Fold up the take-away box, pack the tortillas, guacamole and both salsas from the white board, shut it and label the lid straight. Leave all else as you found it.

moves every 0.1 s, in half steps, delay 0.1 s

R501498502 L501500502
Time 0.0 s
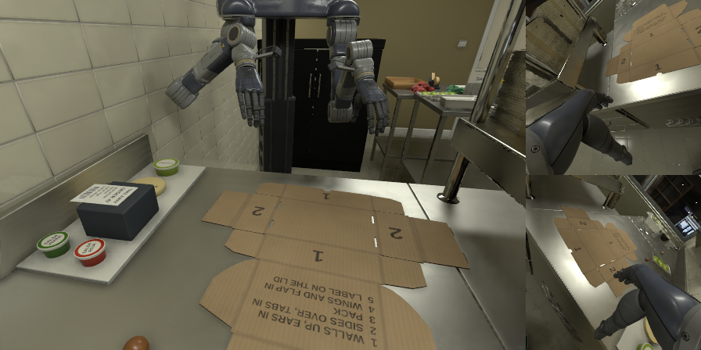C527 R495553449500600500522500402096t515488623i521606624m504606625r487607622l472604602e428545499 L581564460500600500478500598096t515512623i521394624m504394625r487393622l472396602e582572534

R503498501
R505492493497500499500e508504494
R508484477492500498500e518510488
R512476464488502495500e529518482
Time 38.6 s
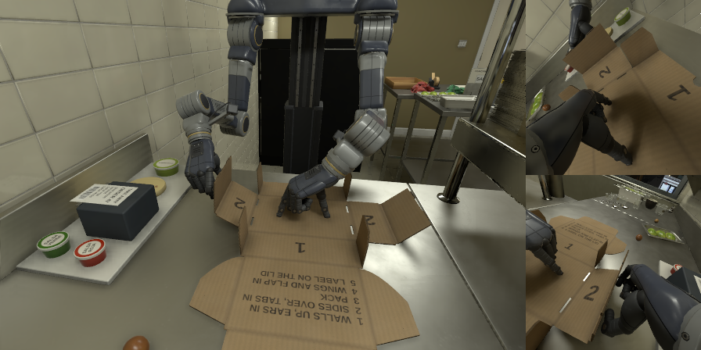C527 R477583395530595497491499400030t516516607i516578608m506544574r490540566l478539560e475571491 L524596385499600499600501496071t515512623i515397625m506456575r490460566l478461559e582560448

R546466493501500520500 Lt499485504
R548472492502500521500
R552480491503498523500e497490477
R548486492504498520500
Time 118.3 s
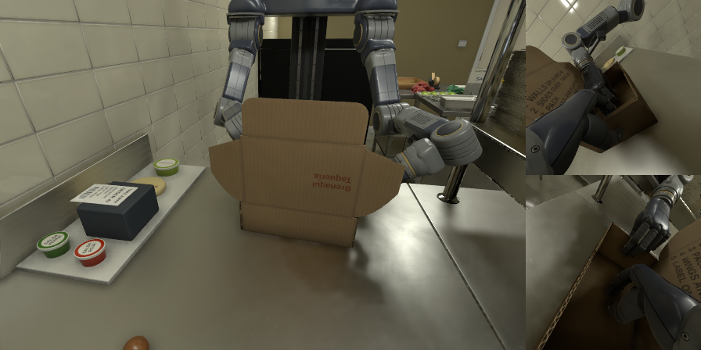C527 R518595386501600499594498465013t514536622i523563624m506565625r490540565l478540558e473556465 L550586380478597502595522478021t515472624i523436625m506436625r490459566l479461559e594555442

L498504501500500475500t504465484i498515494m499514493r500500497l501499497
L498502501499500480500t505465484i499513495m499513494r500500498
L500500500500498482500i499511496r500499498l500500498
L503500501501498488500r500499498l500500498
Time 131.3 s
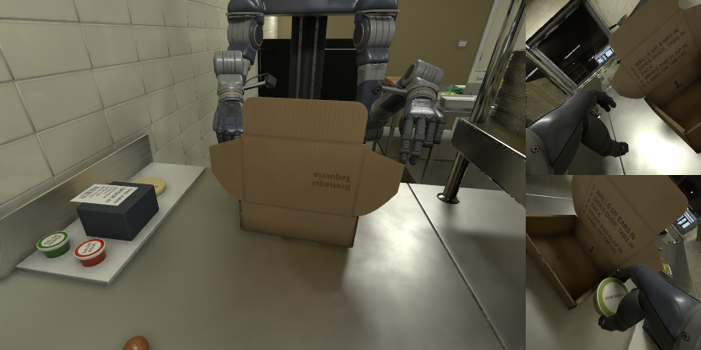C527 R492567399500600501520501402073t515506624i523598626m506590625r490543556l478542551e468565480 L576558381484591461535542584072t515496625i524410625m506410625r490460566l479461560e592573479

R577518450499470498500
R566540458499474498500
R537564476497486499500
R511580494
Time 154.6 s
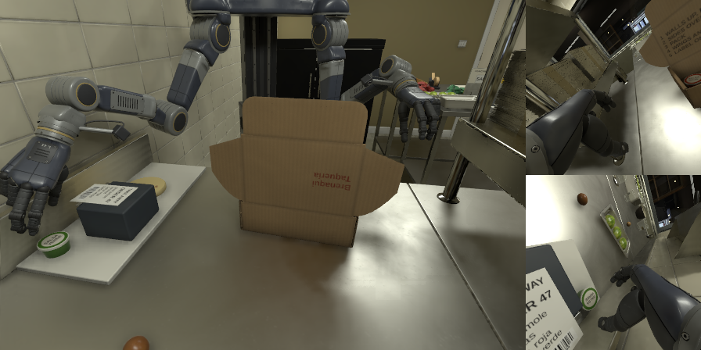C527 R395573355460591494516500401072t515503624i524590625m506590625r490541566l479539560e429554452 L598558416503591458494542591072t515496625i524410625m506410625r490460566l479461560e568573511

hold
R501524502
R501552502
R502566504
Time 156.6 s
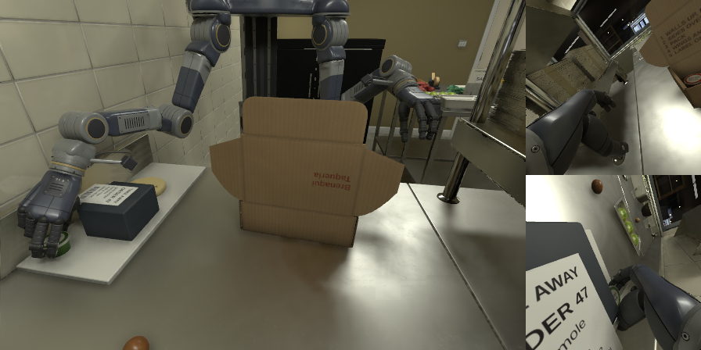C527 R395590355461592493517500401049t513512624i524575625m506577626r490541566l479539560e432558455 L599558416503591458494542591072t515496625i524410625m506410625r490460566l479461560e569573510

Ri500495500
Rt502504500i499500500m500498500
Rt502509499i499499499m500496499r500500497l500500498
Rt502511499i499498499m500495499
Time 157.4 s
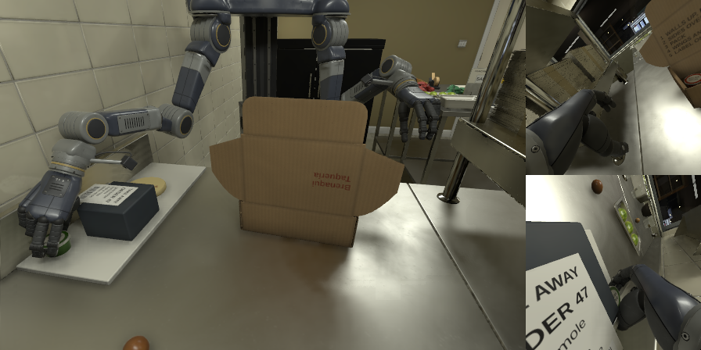C527 R395590355461592493517500401046t514514624i524573626m506576626r490541561l479540555e432558455 L599558416503591458494542591072t515496625i524410625m506410625r490460566l479461560e569573510

Rt501509499r500500497l500500498
hold
R502498504r500501497l500501498
R502476504
R501446502
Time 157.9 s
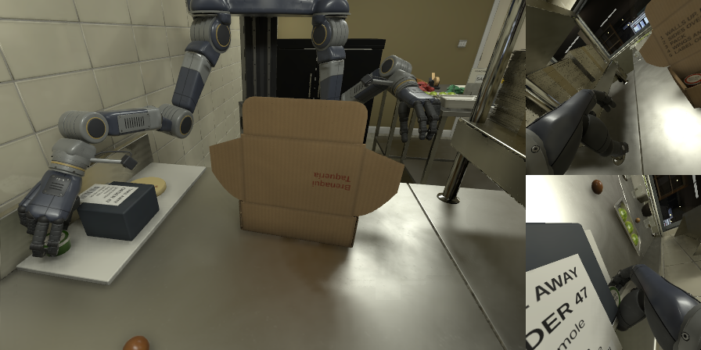C527 R395589355461592494517501401046t514514624i524573626m506576626r490541558l479540553e432558455 L598558416503591458494542591072t515496625i524410625m506410625r490460566l479461560e569573510

R499414503r499501498l500501498
R510404510
R528408519
R555432530500502500500
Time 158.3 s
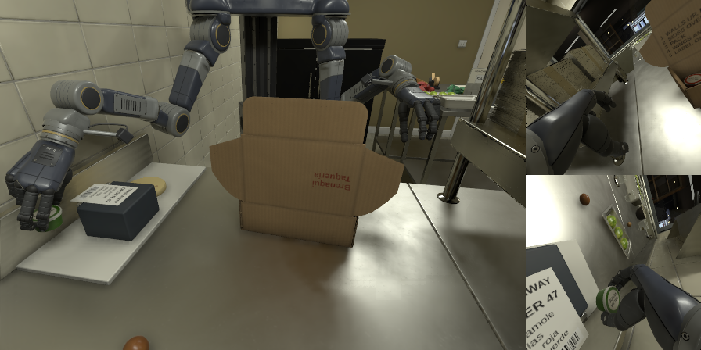C527 R398570357460591493517499401046t514514624i524573626m506576626r490542556l478541551e430555452 L598558416503591458494542591072t515496625i524410625m506410625r490460566l479461560e569573511

R581468541
R597494550500504500500e532536530
R603500554e534534534
R603500554502504499500
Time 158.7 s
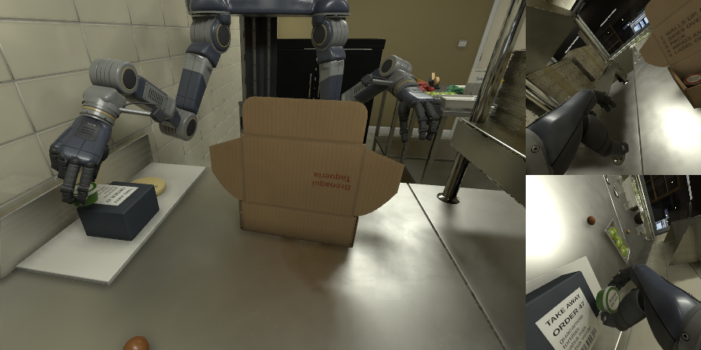C527 R417566367460591493514499401046t514514624i524573626m506576626r490542556l478541551e436562458 L599558416503591458494542591072t515496625i524410625m506410625r490460566l479461560e569573510

R603502554502504499500
R602502554503504501500t499509500r500501500
R601500553503504501500
R603500552500504500500
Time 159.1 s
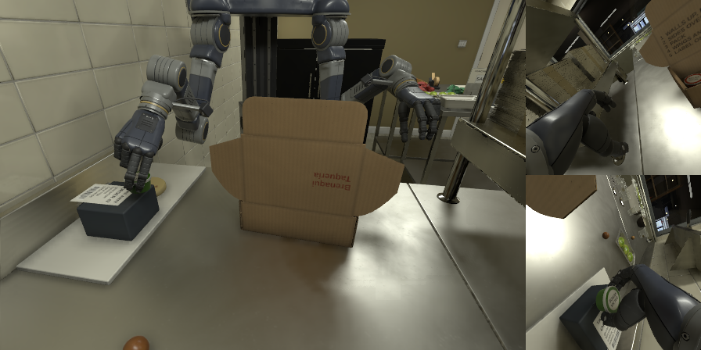C527 R439566379459591495511500401046t513514624i524573626m506576626r490542556l478541551e445567465 L599558416503591458494542591072t515496625i524410625m506410625r490460566l479461560e569573510

R601502553500504500500
R602500550502504499500
R603500545502504499500
R606500536500504500500
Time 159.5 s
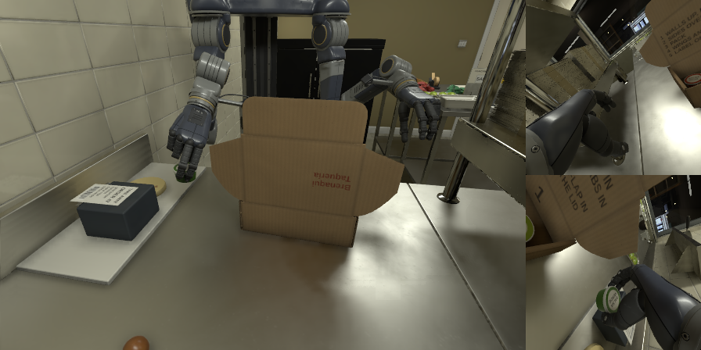C527 R462566390459591496508500400046t513514625i524573626m506576626r490543556l478541551e451570468 L599558416503591458494542591072t515496625i524410625m506410625r490460566l479461560e569573510

R609500526500504500500e521490468
R610500511502506499500e525482450
R610502498502506499500e536476440
R611502486500506500500
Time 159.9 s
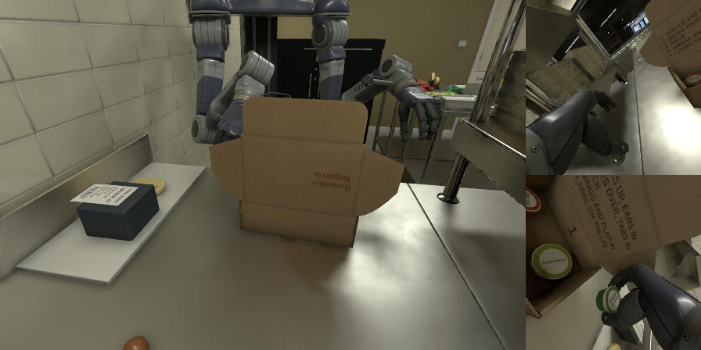C527 R486567393459591498504500400046t513514625i524573626m506576626r490543556l478541551e458566459 L599558416503591458494542591072t515496625i524410625m506410625r490460566l479461560e569573510

R608500476500508500500
R607500470499508498500
R606500468499506498500
R601508469499506498500
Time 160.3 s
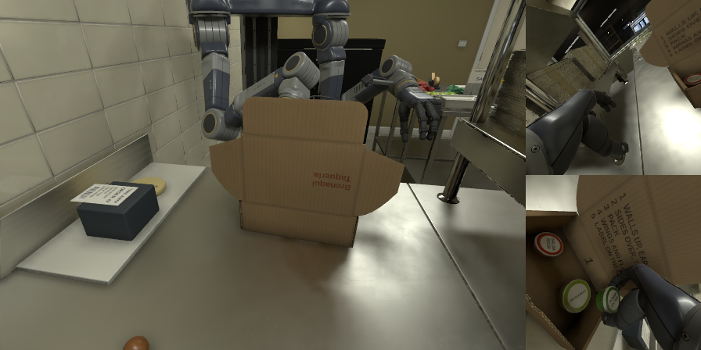C527 R511567387459591500499500400046t513514625i524573626m506576626r490543556l478541551e472557446 L599558416503591458494542591072t515496625i524410625m506410625r490460566l479461560e569573510

R593524471499506498500
R567550480499504498500
R529576491
R502586499
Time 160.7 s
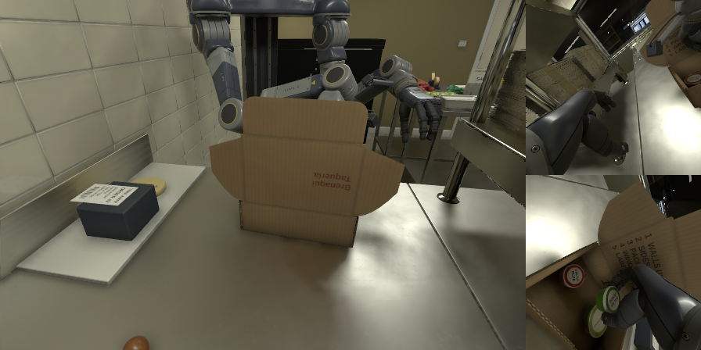C527 R526580382459591502495500400046t513514625i524573626m506576626r490543556l478541551e482553445 L599558416503591458494542591072t515496625i524410625m506410625r490460566l479461560e569573510

R494578501
R496562500t502509499
R498546501
R497528504t501505500i500498500m500497500
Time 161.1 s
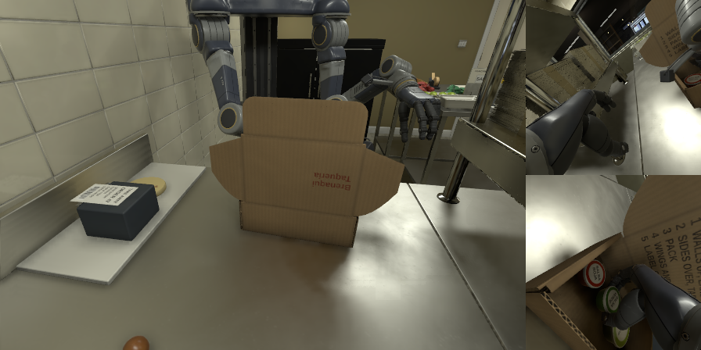C527 R526592382459591502495500400046t514514624i524573626m506576626r490543556l478541551e481556448 L599558416503591458494542591072t515496625i524410625m506410625r490460566l479461560e569573510

R497510504t499500500i500499500m500500501
Rt499498500i500502500m500502500
Rt499496500i500503500m500504500
Rt500495500i500504500m500505499
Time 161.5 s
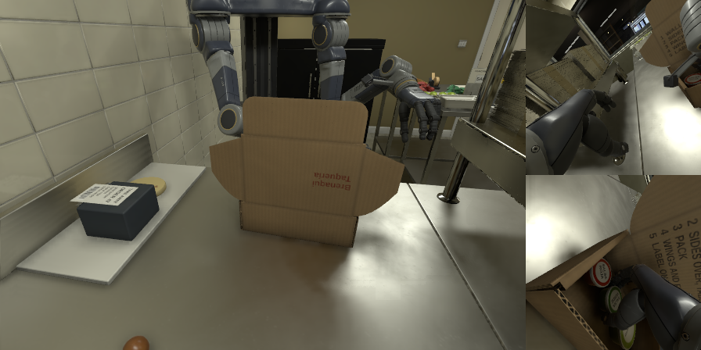C527 R526594382460591501495500400049t513513624i524575626m506577626r490543556l478541551e481557449 L599558416503591458494542591072t515496625i524410625m506410625r490460566l479461560e569573510

R498498501t500492500i500511500m500508500r500499502l500499501
Rt501495500i500511500m500508500r500497503l500498505
Rt501498500m500505500r500498506l501498505
Rr500499504l501498504
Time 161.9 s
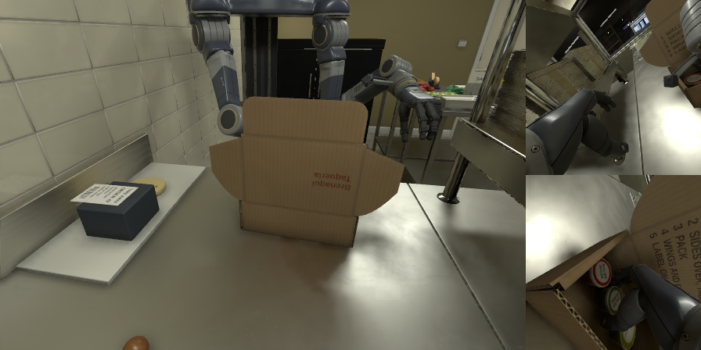C527 R526594382460591502495500400065t514506624i524586626m506586626r490540560l478539555e481557449 L599558416503591458494542591072t515496625i524410625m506410625r490460566l479461560e569573510

Rt501501500l501500504
Ri499500500r500500502
Rr500500502l500500503
Rr500500502
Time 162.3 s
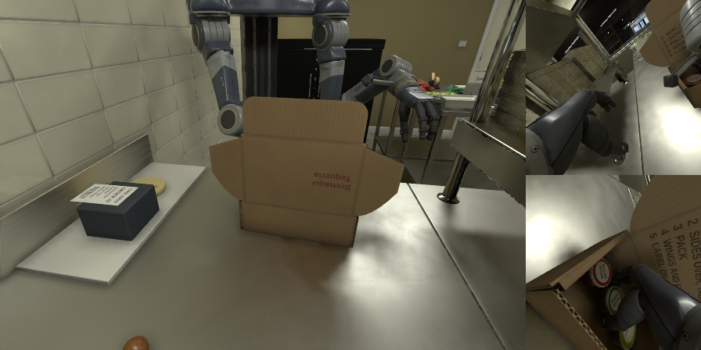C527 R526594382460591502495500400064t515507624i523587626m506586626r490540565l478539560e481557449 L599558416503591458494542591072t515496625i524410625m506410625r490460566l479461560e569573510

Rr500500502
Rr500500502
Rr500500502
hold
R494500501
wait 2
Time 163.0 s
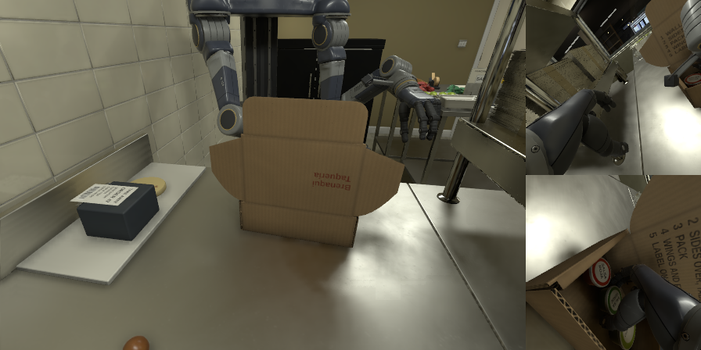C527 R525594382460591502495500400064t515507624i523587626m506586626r490540566l478539560e480557449 L599558416503591458494542591072t515496625i524410625m506410625r490460566l479461560e569573510

hold
R499474503
R499446503e502484483
R500424504
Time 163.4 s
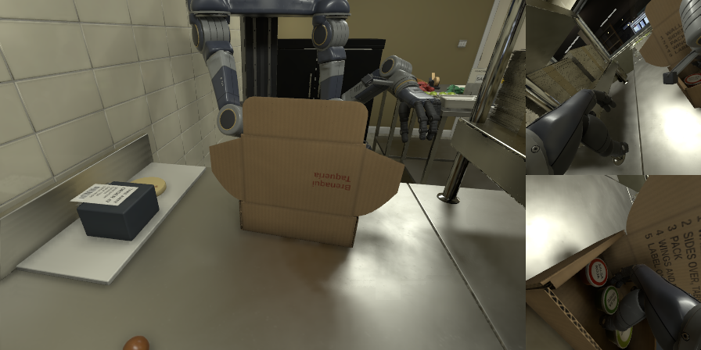C527 R525588382460591501495499400064t515507624i523587626m506586626r490540566l478539560e480556448 L599558416503591458494542591072t515496625i524410625m506410625r490460566l479461560e569573510

R498412508t500495500i500505500m500505500
R489408513501496497500t500487500i500513500m500514500
R475414518502492492500t501481499i500515500m500519500
R449440532505484484500
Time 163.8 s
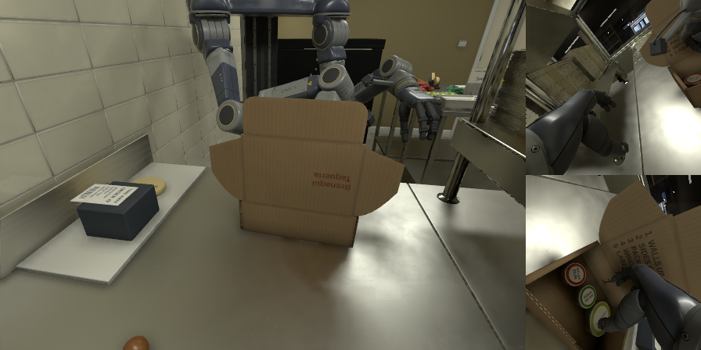C527 R523569385462593501498500400089t515495625i523599626m506599626r490540566l478539560e479553444 L599558416503591458494542591072t515496625i524410625m506410625r490460566l479461560e568573511

R423468546505478475500i500507498
R407484552503474471500
R407488552506472472500t500499500
R415490550506474474500
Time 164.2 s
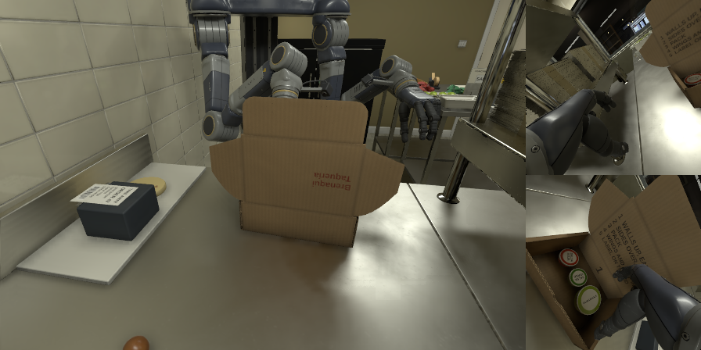C527 R505564395482598499518502402096t515488623i523606624m506606626r490540566l478539560e464565456 L599558416503591458494542591072t515496625i524410625m506410625r490460566l479461560e568573511

R424490545503476476500
R435490539502480478500
R447492533502484483500
R469494519502490490500
